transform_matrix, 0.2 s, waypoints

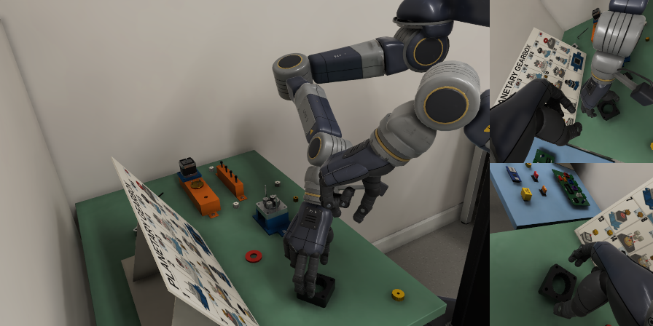R 521 -5 51, 0 0 -100, 83 55 0, 76, tips 15 1 125, 23 92 125, 6 92 125, -10 40 66, -22 40 60. L 510 65 235, 0 0 -100, -57 82 0, 8, tips 15 -30 124, 15 -64 125, 6 -43 74, -10 -40 65, -22 -39 60. Base. Camera 846 462 607, -35 -81 -47, -90 44 -9
right matrix: -0.551 0.834 -0.001 0.521 0.834 0.551 0.002 -0.005 0.002 0.000 -1.000 0.051; gripper: 0.076; thumb: 0.015 0.001 0.125; index: 0.023 0.092 0.125; middle: 0.006 0.092 0.125; ring: -0.010 0.040 0.066; little: -0.022 0.040 0.060
left matrix: -0.821 -0.570 0.001 0.510 -0.570 0.821 -0.001 0.065 -0.001 -0.001 -1.000 0.235; gripper: 0.008; thumb: 0.015 -0.030 0.124; index: 0.015 -0.064 0.125; middle: 0.006 -0.043 0.074; ring: -0.010 -0.040 0.065; little: -0.022 -0.039 0.060
base: 0.000 0.000 0.000

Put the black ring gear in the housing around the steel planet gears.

right matrix: -0.542 0.840 0.000 0.521 0.840 0.542 -0.001 -0.005 -0.001 0.000 -1.000 0.036; thumb: 0.014 0.001 0.124; index: 0.023 0.092 0.126; little: -0.021 0.039 0.059
left matrix: -0.815 -0.579 0.002 0.511 -0.579 0.815 0.000 0.065 -0.001 -0.001 -1.000 0.236; thumb: 0.014 -0.030 0.124; index: 0.015 -0.062 0.125; middle: 0.006 -0.044 0.074; little: -0.021 -0.039 0.060
